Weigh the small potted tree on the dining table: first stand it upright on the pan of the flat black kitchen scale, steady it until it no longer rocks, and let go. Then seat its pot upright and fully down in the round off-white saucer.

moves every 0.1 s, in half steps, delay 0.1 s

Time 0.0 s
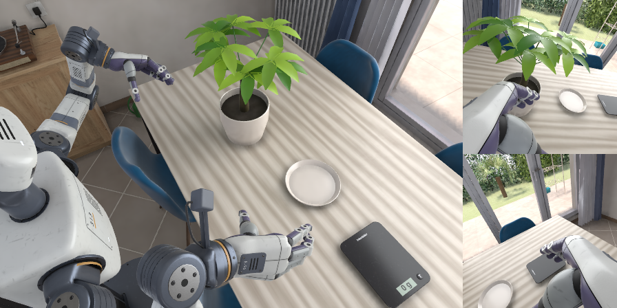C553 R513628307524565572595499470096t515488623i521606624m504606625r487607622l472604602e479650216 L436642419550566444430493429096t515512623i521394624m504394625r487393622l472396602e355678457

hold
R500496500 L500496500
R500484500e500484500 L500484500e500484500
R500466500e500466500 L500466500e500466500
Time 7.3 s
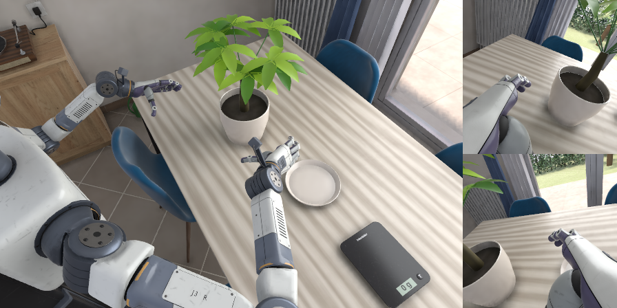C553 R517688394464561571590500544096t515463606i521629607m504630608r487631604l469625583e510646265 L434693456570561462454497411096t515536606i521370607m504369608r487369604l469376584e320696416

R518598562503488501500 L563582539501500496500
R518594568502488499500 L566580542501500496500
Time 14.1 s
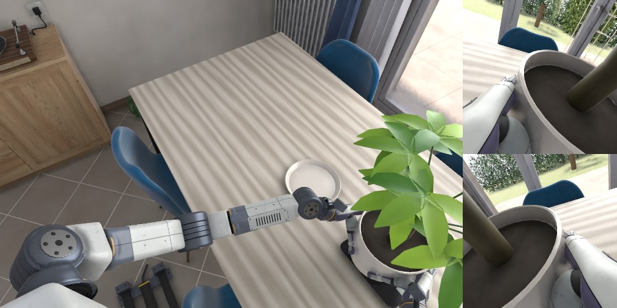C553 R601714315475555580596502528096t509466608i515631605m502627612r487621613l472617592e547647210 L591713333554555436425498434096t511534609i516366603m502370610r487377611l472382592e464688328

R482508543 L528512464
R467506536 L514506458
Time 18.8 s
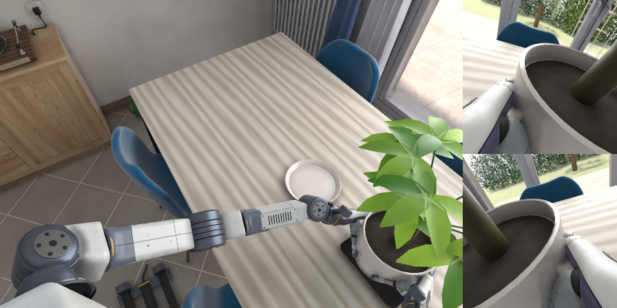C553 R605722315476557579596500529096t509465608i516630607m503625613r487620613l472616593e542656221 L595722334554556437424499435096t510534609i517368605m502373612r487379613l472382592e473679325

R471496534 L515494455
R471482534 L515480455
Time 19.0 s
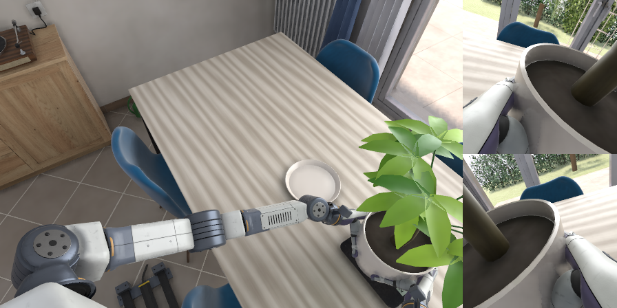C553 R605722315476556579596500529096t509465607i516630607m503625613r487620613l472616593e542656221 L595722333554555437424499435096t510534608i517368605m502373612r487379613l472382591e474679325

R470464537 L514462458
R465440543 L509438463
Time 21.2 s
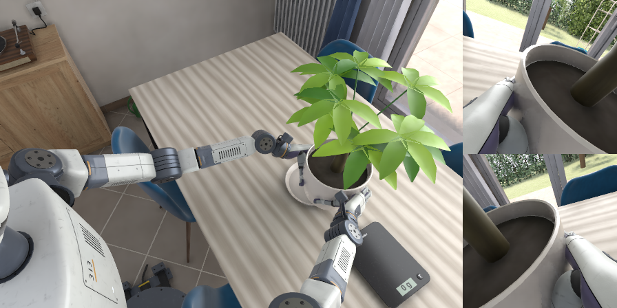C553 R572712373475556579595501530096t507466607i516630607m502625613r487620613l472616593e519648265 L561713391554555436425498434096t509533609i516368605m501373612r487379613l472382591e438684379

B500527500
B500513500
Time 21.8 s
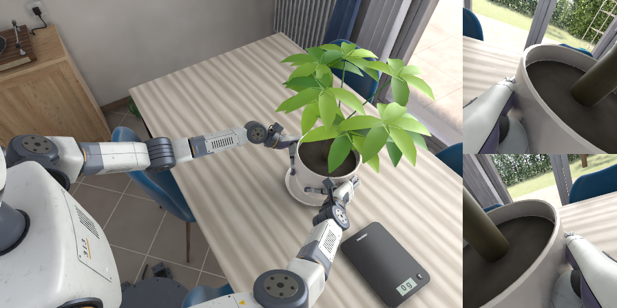C553 R567713381475556579595501530096t507465607i516630607m502625613r487620613l472616593e513648276 L557713398554555437425498434096t509533609i516368605m501373612r487379613l472382591e432684390

hold
R455494550 L500494475 B500500500
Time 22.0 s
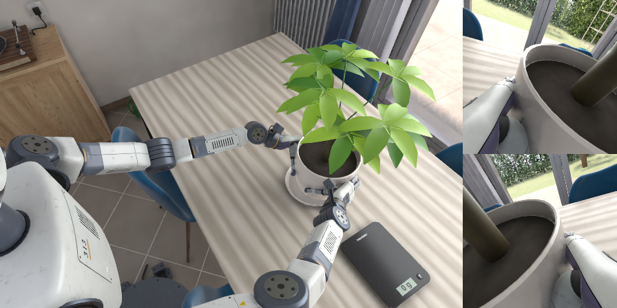C553 R567713381474556579595501530096t507465607i516630607m502625613r487620613l472616593e513648276 L557713398554555437425498434096t509533609i516368605m501373612r487379613l472382591e432684389

R449504558 L495504485
R449520558496492495500 L495520485506508500500
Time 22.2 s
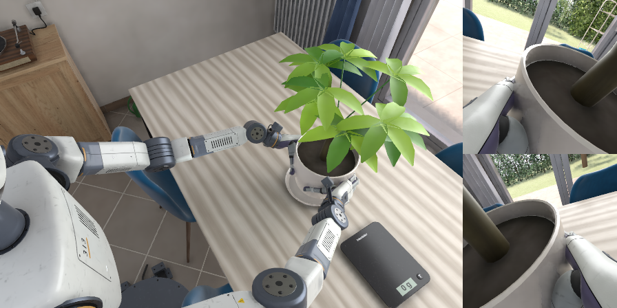C553 R566714382474556579595501530096t507466607i516630607m502625613r487620613l472616593e513649277 L556714400554555437425498434096t509533609i516368605m501373612r487379613l472382591e432684390

R456526552496492493500 L503528476
R461528542 L507530468
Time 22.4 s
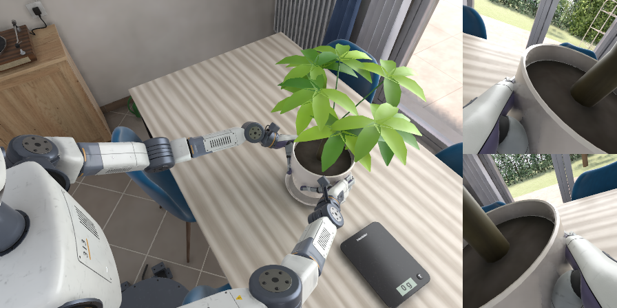C553 R565716384474555579595501530096t507465607i516630607m502625613r487620613l472616593e512652279 L555716402555555437425498434096t509533609i516368605m501373612r487379613l472382591e431685390

R465522536 L511522463
R466516532 L514514458
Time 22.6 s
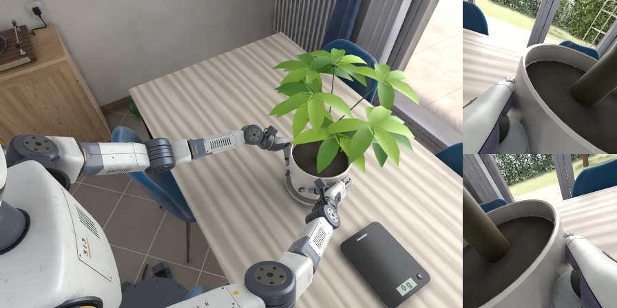C553 R564721386475556579595501530096t507465607i516630607m502625613r487620613l472616593e510655282 L554722403555554436425498434096t509533609i516368605m501373612r487379613l472382591e431686389

R466512532 L514510458
R467508534 L514506460
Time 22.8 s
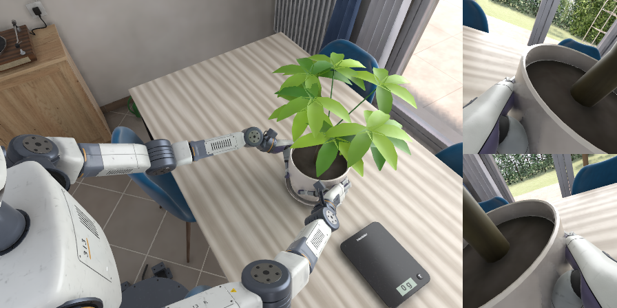C553 R564724385475556579595501530096t507465607i516630607m502625613r487620613l472616593e508658284 L554725403555554436425498434096t509533609i516368605m501372612r487379613l472382591e432685388

R467504536 L515504462
R467502534 L513502460
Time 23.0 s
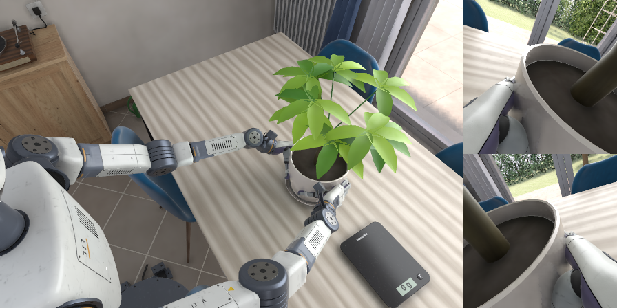C553 R564725385475556579595500530096t508465607i516630607m502625613r487620613l472616593e507659285 L554726403555554437425499434096t509533609i516368605m501373612r487379613l472382591e433685387

R467502536
hold
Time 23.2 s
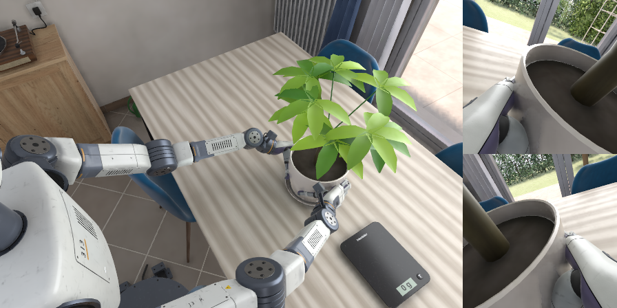C553 R564726385475556579595500530096t508465607i516630607m502625613r487620613l472616593e506660286 L554726403555554437425499434096t510533609i516368605m501373612r487379613l472382591e434684387

hold
R476502518t505503502i503494504 L505502477t504497502i503506505m502503501
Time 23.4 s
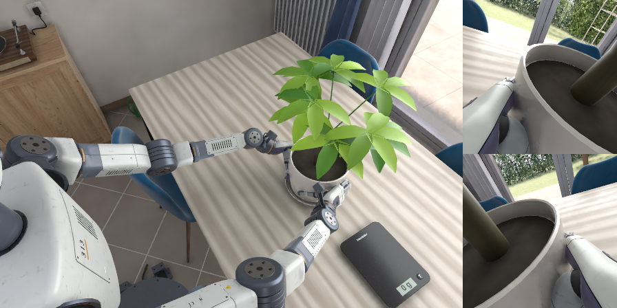C553 R564726385475556579595500530096t509465607i516630607m502625613r487620613l472616593e506660286 L554726403555555437425499434096t510533609i516368605m502373612r487379613l472382591e434684387

R485502500t501501501i501498501m500499500 L494502496t501499501i501502502m501501501
R500502481t499499499i500501499m500501499r500501499l500501499 L485502518t499501499i499500500m500499499r500499499l500499499
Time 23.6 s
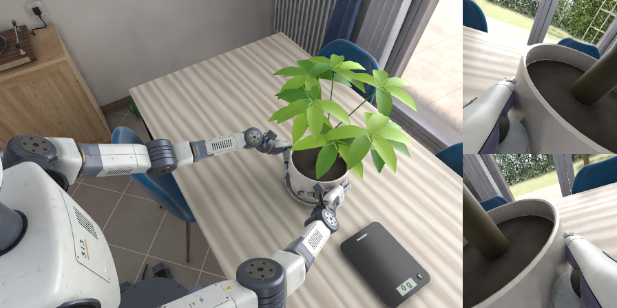C553 R564726385474556579595500531096t510465607i516631606m503626612r487620613l472616593e506660286 L553726403554555436424499435096t511533609i517367605m502373612r487379613l472382591e434684387

R513500460t498498498i500501499m500502498r500503498l500502498 L472500538t499503497i499500500m500497498r500497498l499498498
R525496440 L459496555t500504496i501500500m500496496r500495496l499496496
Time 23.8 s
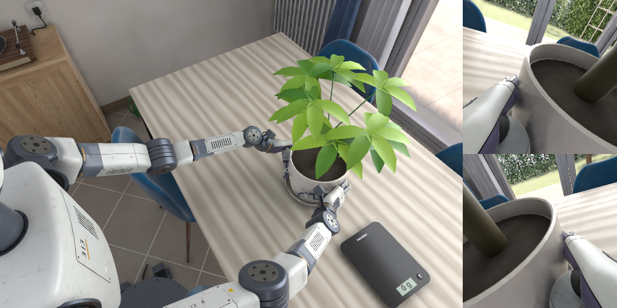C553 R564726383473557578594500533096t509465607i516631606m502626612r487621612l472617592e507659284 L552726405553556436423499436096t510533609i516368605m502372611r487379612l471382591e434684388

R524494425497500499500t503499499i502500500m501504497r500509493l498507493 L450494560t503502498i503501501m501497497r500492493l498494493
R510494413t505500500i503499501l498507493 L433494553t503501499i504502501m501499498r500493494
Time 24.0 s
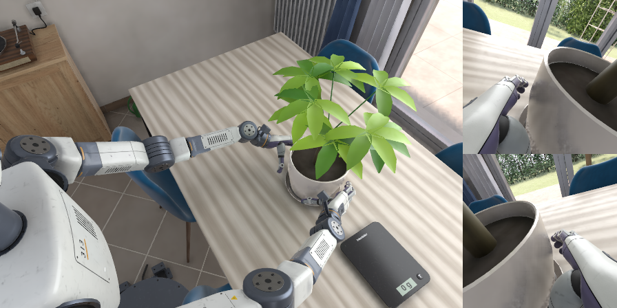C553 R567726376473558577594499533096t508464606i517632605m502628610r487624611l471618591e509658280 L547726411552556436423500436096t511536606i517368605m502369609r487375609l471379588e431684390

R492488404t505500500i503499501l498505494 L415488542t503500500i503502501m501500500
R471482402i502499501 L399484526t502500500i502501501m501501500e386548538
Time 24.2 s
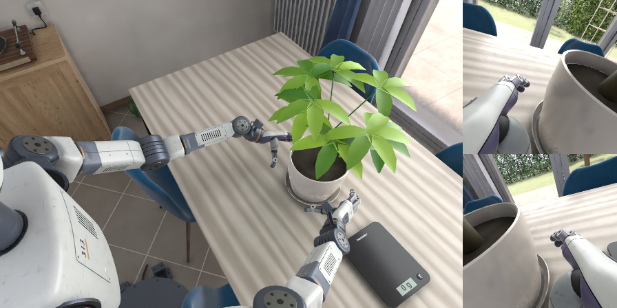C553 R567726368474558577595500533096t512464606i519631606m503630609r487630606l470624585e513656271 L541725416552557436423500436096t513536606i519369606m503369608r487370605l470377586e426687394

R454478408t502500501i502499501 L397478508e381540534
R442478416 L400478494t501500500
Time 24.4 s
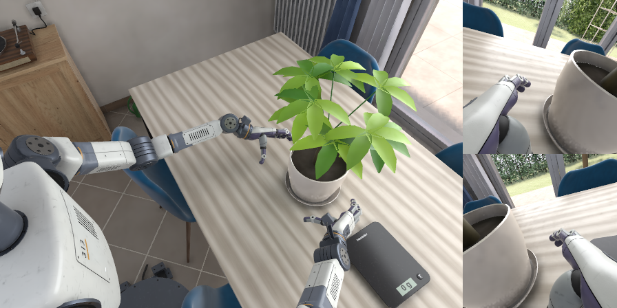C553 R564723358474558577595499532096t514464606i520631606m503630608r487631605l470623585e515656256 L530723418552557437423500436096t514536606i521370606m503369608r487369604l470376585e415692398

R437478421 L401478487
R439480435 L415480483
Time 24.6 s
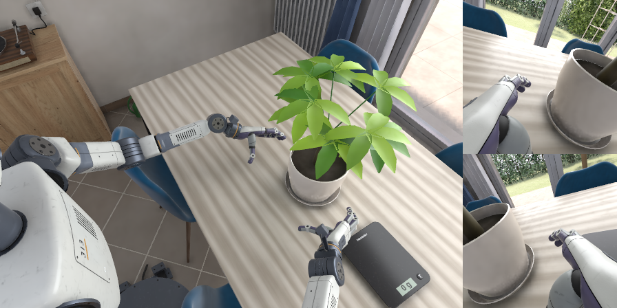C553 R558721349474558577595499532096t515464606i521630607m503630608r487631605l470623585e515658242 L520721417552557437423500436096t515536606i521370607m504370608r487369604l470376585e403695400

R451484451m501500500 L432484484
R471492474 L462490491
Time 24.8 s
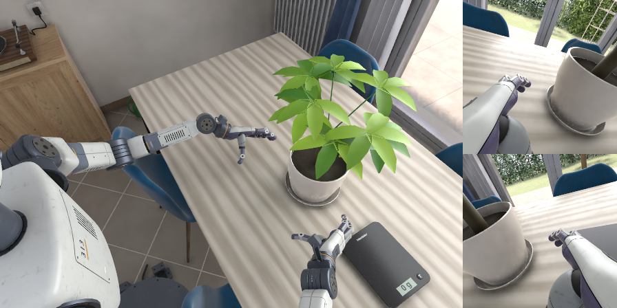C553 R553719343474558577595499532096t515464607i521630607m503630608r487631605l470623585e511661230 L512719415552557437423500436096t515536606i521370607m504370608r487369604l470376585e392697402

hold
R499502503 L500502500
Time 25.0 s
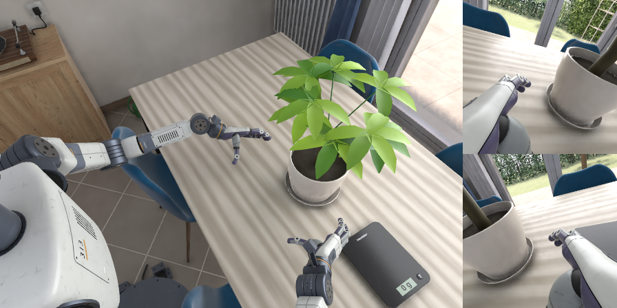C553 R550718341474558577595499533096t515464607i521630607m504630608r487631605l470623585e510662225 L508718415553557437423500436096t515536606i521370607m504370608r487369604l470376585e387698402

hold
hold
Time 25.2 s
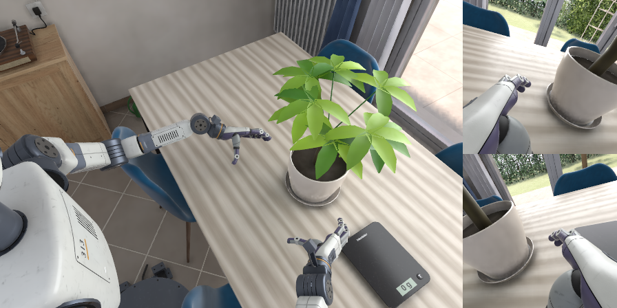C553 R550718341474558577594499533096t515464607i521630607m504630608r487631605l470623585e510662225 L509719415552557436423500436096t515536606i521370607m504370608r487369604l470376585e387698402

hold
hold
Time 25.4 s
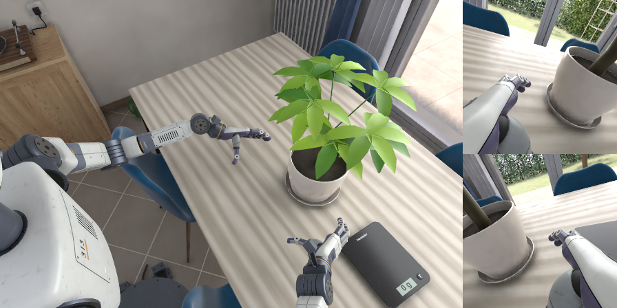C553 R550718341474558577594499533096t515464607i521630607m504630608r487631605l470623585e510662225 L509719415552557436423500436096t515536606i521370607m504370608r487369604l470376585e387698402

R500500500
hold
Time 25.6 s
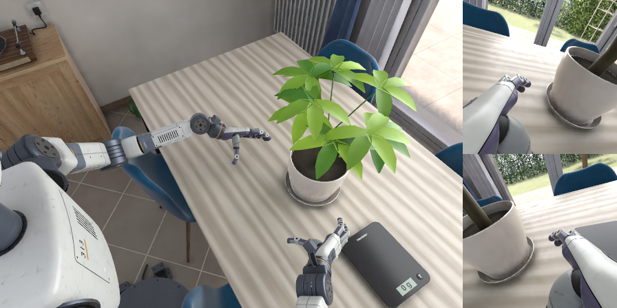C553 R550718341474558577594499533096t515464607i521630607m504630608r487631605l470623585e510662225 L509719415552557436423500436096t515536606i521370607m504370608r487369604l470376585e387698402

hold
hold
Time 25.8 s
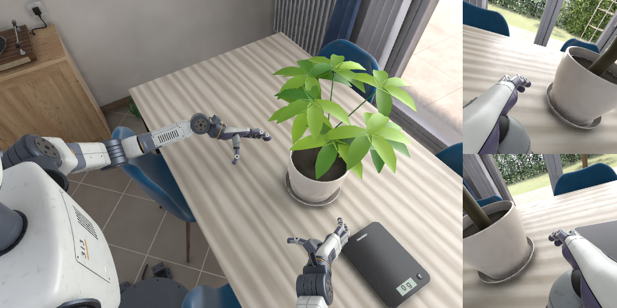C553 R550718341473558577594499533096t515464607i521630607m504630608r487631605l470623585e510662225 L509719415552557436423500436096t515536606i521370607m504370608r487369604l470376585e387698402

hold
hold
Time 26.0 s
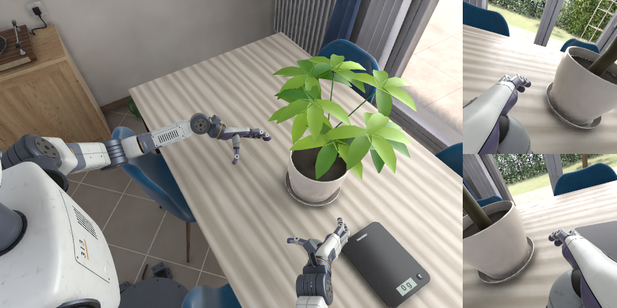C553 R550718341473558577594499533096t515464607i521630607m504630608r487631605l470623585e510662225 L509719415552557436423500436096t515536606i521370607m504370608r487369604l470376585e387698402

hold
hold
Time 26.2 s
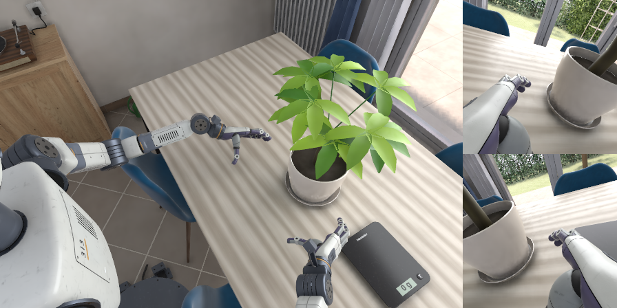C553 R550718341473558577594499533096t515464607i521630607m504630608r487631605l470623585e510662225 L509719415552557436423500436096t515536606i521370607m504370608r487369604l470376585e387698402

hold
hold
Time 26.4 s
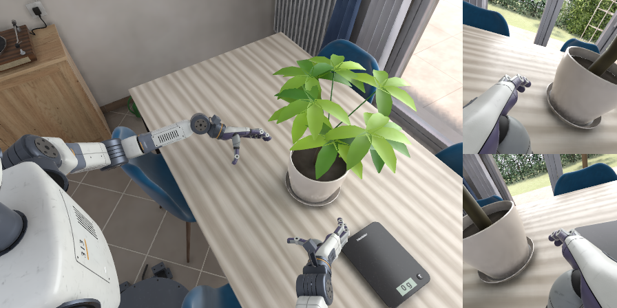C553 R550718341473558577594499533096t515464607i521630607m504630608r487631605l470623585e510662225 L509719415552557436423500436096t515536606i521370607m504370608r487369604l470376585e387698402

done
